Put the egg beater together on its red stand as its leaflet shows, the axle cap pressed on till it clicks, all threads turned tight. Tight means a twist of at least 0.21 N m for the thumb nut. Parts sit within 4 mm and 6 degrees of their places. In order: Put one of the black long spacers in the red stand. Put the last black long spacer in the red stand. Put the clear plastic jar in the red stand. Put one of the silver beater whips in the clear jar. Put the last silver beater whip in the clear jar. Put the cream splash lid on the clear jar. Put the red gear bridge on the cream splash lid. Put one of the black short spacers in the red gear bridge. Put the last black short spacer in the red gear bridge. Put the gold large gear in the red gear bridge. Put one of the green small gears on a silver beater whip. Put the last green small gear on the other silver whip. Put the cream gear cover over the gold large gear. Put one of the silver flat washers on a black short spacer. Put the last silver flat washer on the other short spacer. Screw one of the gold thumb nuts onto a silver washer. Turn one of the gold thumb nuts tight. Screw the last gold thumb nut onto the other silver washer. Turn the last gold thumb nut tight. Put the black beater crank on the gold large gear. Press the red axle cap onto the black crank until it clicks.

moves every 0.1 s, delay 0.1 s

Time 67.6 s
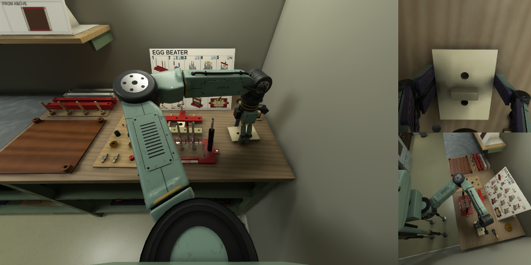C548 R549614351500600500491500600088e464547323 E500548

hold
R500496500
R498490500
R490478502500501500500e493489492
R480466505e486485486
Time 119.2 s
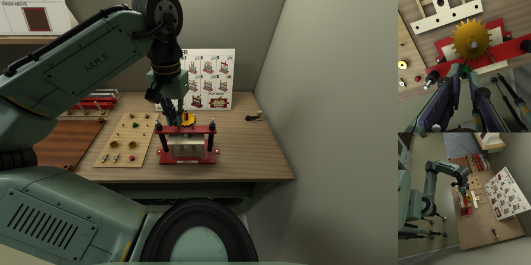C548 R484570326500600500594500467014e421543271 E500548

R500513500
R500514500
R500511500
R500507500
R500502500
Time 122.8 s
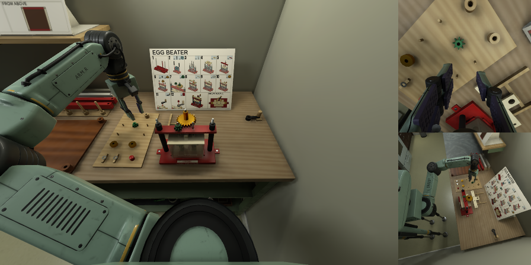C548 R433592361501600499564500577038e420547273 E500548

R481526509501489501500e498509502
R487520506501493500500
R494510503
R498502500
hold
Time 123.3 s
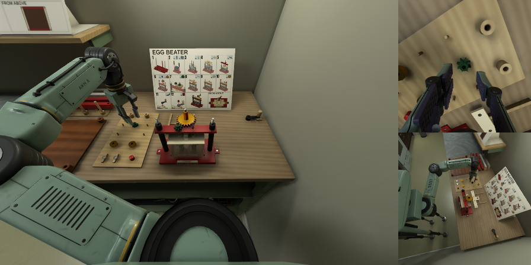C548 R426601364500600500552500585038e419552275 E500548

hold
R500510500
R500519500
R500519500
R500514500
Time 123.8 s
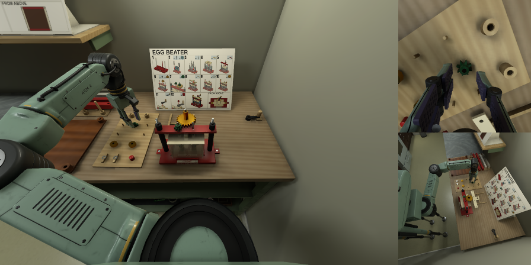C548 R426606364500600500552500585038e418554274 E500548

R501507500500501500500
hold
R500500500
R500500500500500500462
hold
hold
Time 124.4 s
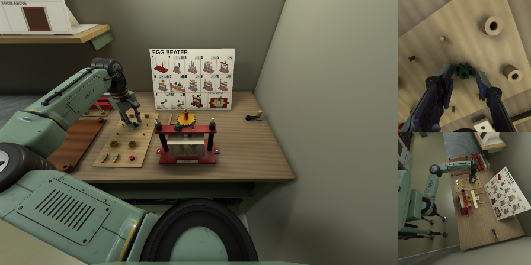C548 R426609364500600500553500585037e418556274 E500548

hold
hold
hold
hold
hold
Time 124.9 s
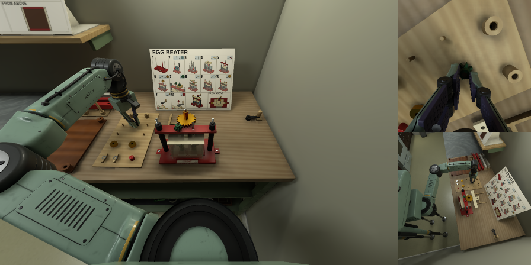C548 R426609364500600500553500585014e418556274 E500548

hold
hold
R500495500
R501487500
R506473501e505484503
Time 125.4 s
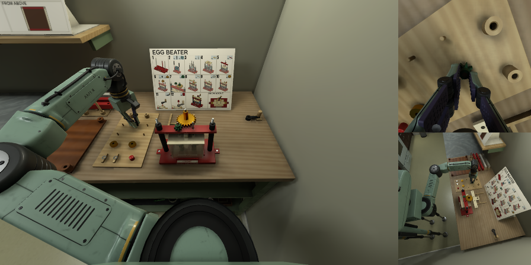C548 R426608364500600500553500585014e418556274 E500548

R513461502500501500500e508477505
R523455502500502501500e511475508
R531456501499503500500e512477508
R538460499499503500500e512479508
R541464496500502500500e511479505
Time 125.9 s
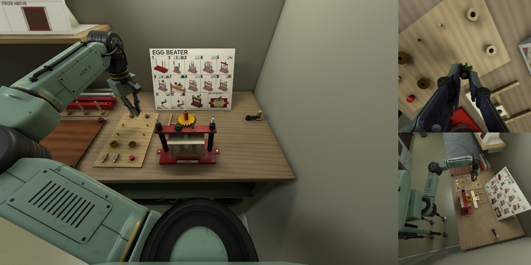C548 R435588365500600500555500583014e422545277 E500548

R544467491500502499500e510481502
R545470488500503499500e509482501
R545473483499503499500e509483499
R546475480499503499500e508485499
R545476476e503496502
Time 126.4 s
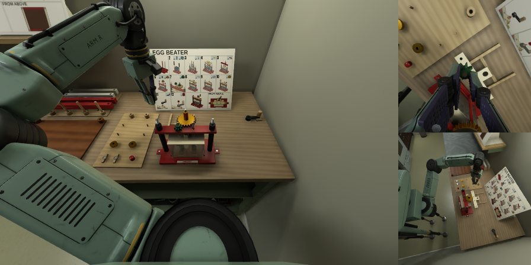C548 R459571359500600500559500581014e428534278 E500548

R544477473500503500500e502497502
R542481470499503500500e502500503
R543482467499503499500e502501505
R540485465499502499500
R538489463499502499500
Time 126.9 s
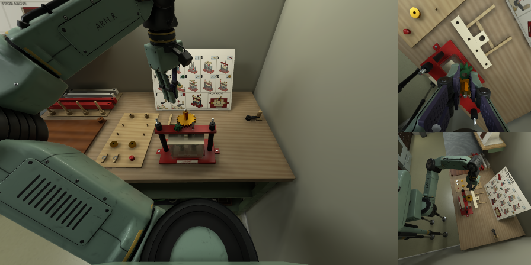C548 R482559344499600501563500578014e429532279 E500548

R532499465499502499500e500498498
R525510471499502499500e495512507
R516522481e493518508
R508527491499501499500
R503518497
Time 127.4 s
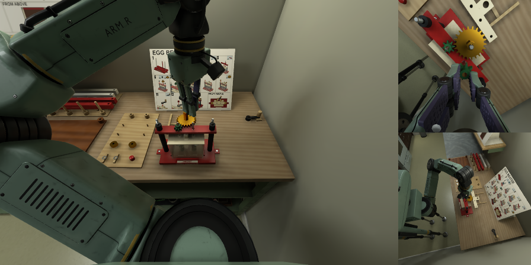C548 R497561327500600501566500575014e429534279 E500548

R500507499
hold
hold
R500502500
R500504500
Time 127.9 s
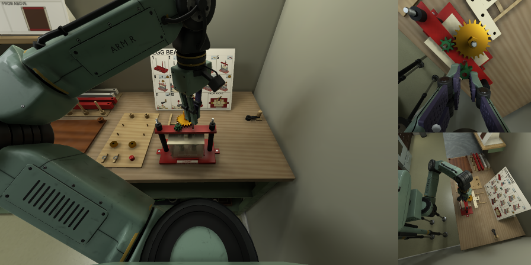C548 R498566327500600500566500575014e427536279 E500548

R500506501500499500500
R500506501
R500506500
R500505499
R500503500
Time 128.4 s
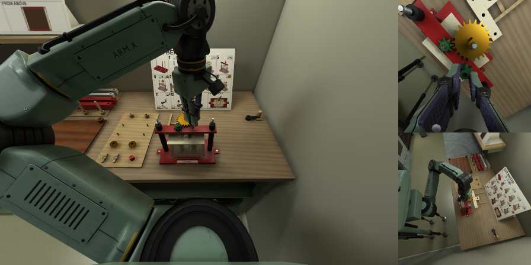C548 R498569327500600500566500576014e427537280 E500548

R500501500
hold
hold
R500506500
R500513500
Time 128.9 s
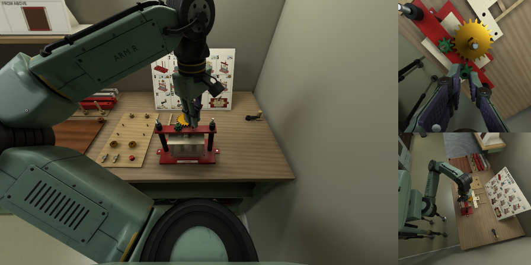C548 R498570327500600500566500576014e427538280 E500548

R500515500
R500511500
R500506500
hold
hold
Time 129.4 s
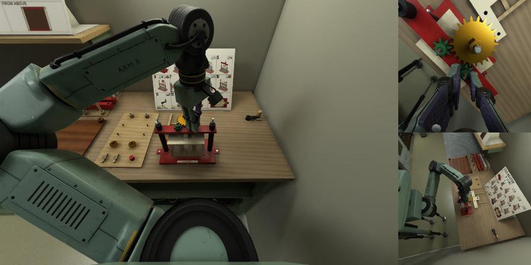C548 R498575327500600500566500576014e425541280 E500548

R500500500500500500514
hold
hold
hold
hold
hold
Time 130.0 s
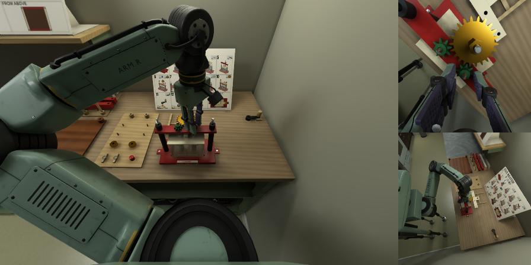C548 R498575327500600500566500576028e425541280 E500548

R500498500
R500486500
R499472501500501500534
R498467508500504500500
R496469517500508500500
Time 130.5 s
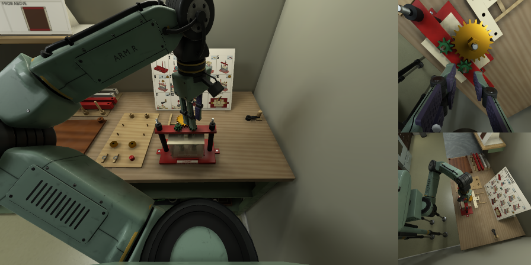C548 R498568327501600500566500575031e426538280 E500548

R494477530499513500500e512495520
R491485540500516500500
R489497547500517501500
R489509547501517501500e511506522
R488520544501518500500e507504513
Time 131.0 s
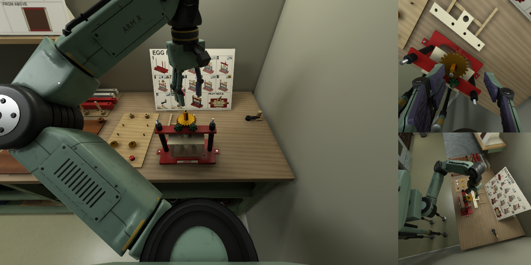C548 R494560346501600499583500555062e433538291 E500548

R485528538501518500500e502512512
R483536532501518500500e496520510
R484541526501518501500e494515502
R483545518502518501500e490516497
R483548512502518500500e487524497
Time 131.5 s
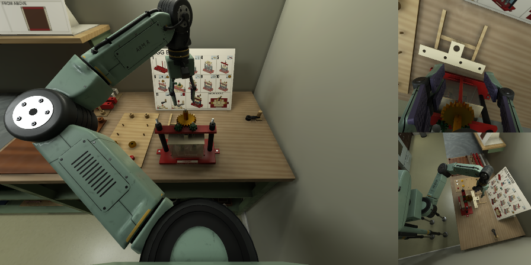C548 R486577363500600499597500525062e434544297 E500548

R486549507501518500500e487520493
R489548503501517500500e490512491
R494539500501512500500e492511493
R497529499500506500500
R499517499500503500500
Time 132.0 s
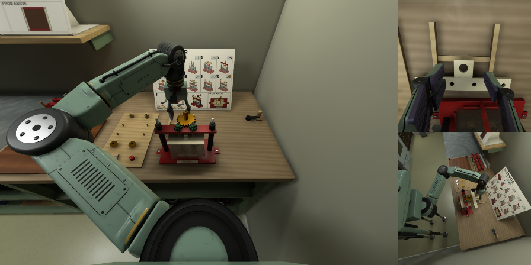C548 R480600366500600500600500497062e428553294 E500548

hold
R500500500
hold
R500502500
R500510500
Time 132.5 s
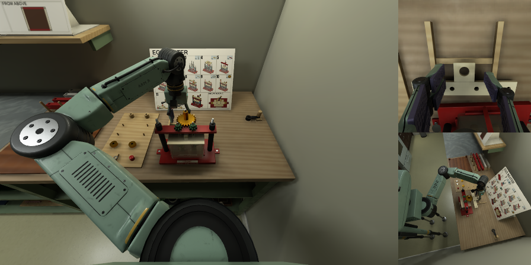C548 R480603366500600500600500496062e427555294 E500548

R500519500
R499520500
R499513500
R500506500
hold
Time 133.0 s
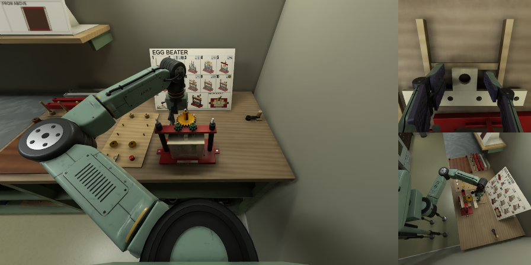C548 R480611366500600500600500496062e426560294 E500548

hold
R500500500500500500465
hold
hold
hold
hold
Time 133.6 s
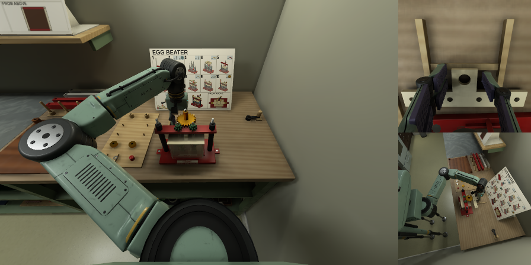C548 R480611366500600500600500496052e426560294 E500548

hold
hold
hold
hold
hold
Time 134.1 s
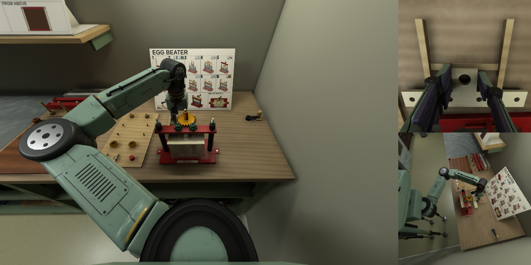C548 R480611366500600500600500496039e426560294 E500548

R500496500
R501490500
R503474502e505484502
R506459504500499500500e510476505
R510450504e514473508
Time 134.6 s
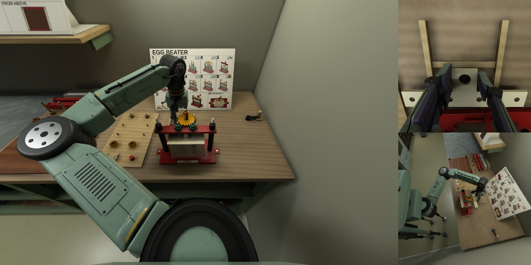C548 R480606366500600500600500496039e427557294 E500548

R514447504e516474509
R517447501500499500500e517474509
R519448497e518473507
R520451490e516473502
R519454481500499500500e512475496
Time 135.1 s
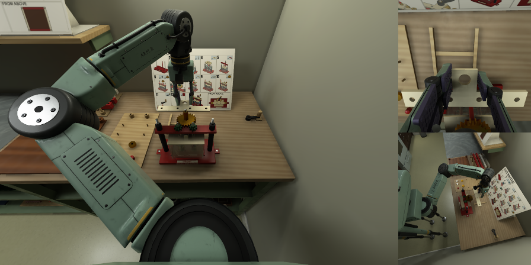C548 R488577367500600500600500498039e435542298 E500548

R516461469e504479488
R510471459e495484480
R500485454499499500500e486493473
R492497453e480500468
R489508463
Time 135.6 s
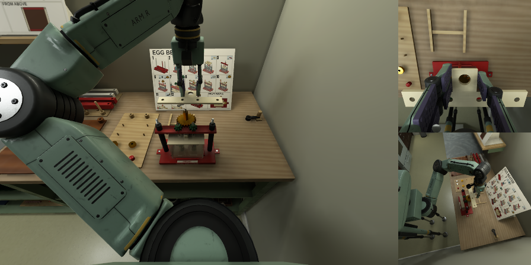C548 R494559349500600501600500499039e435532290 E500548

R490513477
R494511490
hold
hold
hold
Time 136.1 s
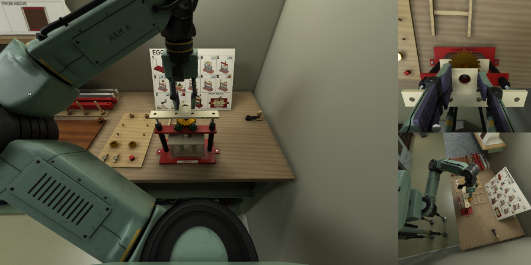C548 R491563338500600500600500500039e429536281 E500548

R499503500
R499506500
R500507500
R500506500
R500506500
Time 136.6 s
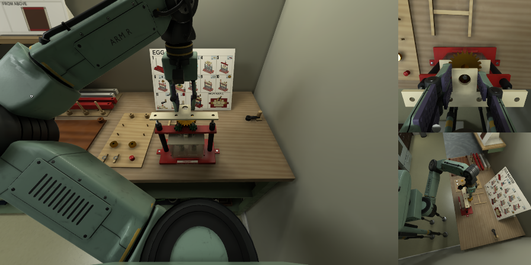C548 R491565338500600500600500500039e428537281 E500548

R500505500
R500505500
R500504500
hold
hold
